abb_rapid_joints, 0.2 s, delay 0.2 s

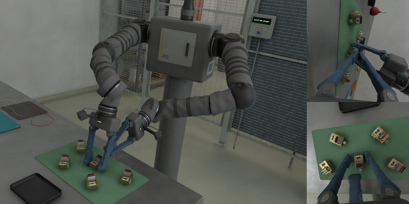R joints 79 -1 -87 45 -138 86 33, 727 13 872, 31 0 -95, -15 -99 -5, 47. L joints 71 26 -104 100 14 -78 -146, 679 34 902, 93 -15 -33, 32 -5 94, 0. Camera 1388 500 1418, -85 -39 -36, -45 89 11
T_ROB_R: MoveAbsJ [79.1,-0.8,-87.4,45.1,-137.7,85.5,33.1], vmax, fine, tool0;
T_ROB_R: g_MoveTo 47.3;
T_ROB_L: MoveAbsJ [71.1,25.9,-104.0,99.8,14.0,-78.0,-146.1], vmax, fine, tool0;
T_ROB_L: g_MoveTo 0.0;

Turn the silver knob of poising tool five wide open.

T_ROB_R: MoveAbsJ [80.6,0.2,-87.5,47.2,-137.7,87.0,33.4], vmax, fine, tool0;
T_ROB_R: g_MoveTo 51.7;
T_ROB_L: MoveAbsJ [74.2,30.8,-101.1,115.4,22.9,-90.2,-146.4], vmax, fine, tool0;
T_ROB_L: g_MoveTo 35.0;
